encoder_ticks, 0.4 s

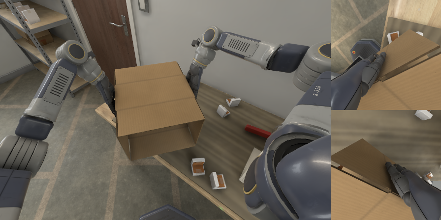R joints 53 98 -100 69 131 -82 110, 530 -220 259, 3 91 -41, -20 -40 -90, 29, tips 56 104 74, 27 144 97, 4 153 101, -18 145 97, -40 123 85. L joints 6 71 -46 55 77 -104 128, 552 -44 259, -17 -90 -41, 11 -43 89, 29, tips 55 -104 74, 27 -143 96, 4 -153 102, -18 -145 97, -40 -123 85. Torso joints 622. Base. Head -20 50. Camera 108 -28 679, 60 -22 -77, -34 -94 0
2645,3163,910,2834,3539,1111,3304,29,56,104,74,27,144,97,4,153,101,-18,145,97,-40,123,85,2122,2857,1524,2674,2927,869,3504,29,55,-104,74,27,-143,96,4,-153,102,-18,-145,97,-40,-123,85,622,0,0,2048,1820,2617

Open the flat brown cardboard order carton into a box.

2646,3157,915,2835,3548,1116,3302,14,56,104,74,27,140,101,4,145,110,-17,144,99,-40,123,85,2122,2851,1529,2680,2933,877,3506,14,55,-104,74,27,-141,100,4,-148,108,-18,-142,101,-40,-123,86,622,7,13,2024,1819,2617
